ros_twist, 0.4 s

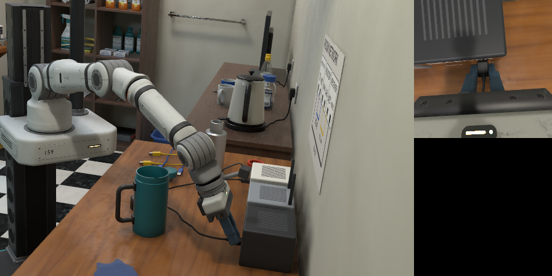R 886 141 56, 34 34 -88, 71 -70 0, 19. Base. Camera 1637 -554 627, -75 58 -31, 59 80 9

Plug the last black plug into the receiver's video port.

twist: {linear: {x: 0.003, y: 0.004, z: 0.000}, angular: {x: 0.00, y: -0.01, z: -0.01}}
gripper: {position: 0.034}
cmd_vel: {linear: {x: 0.000, y: 0.000}, angular: {z: 0.000}}
